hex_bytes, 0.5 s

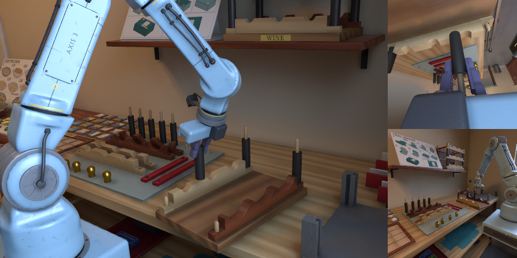R 1 330 873, -25 93 28, -75 0 -66, 22. Camera 492, -2 30 95, 100 6 0

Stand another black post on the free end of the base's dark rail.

CA4B1867F7E87F27CEFFF
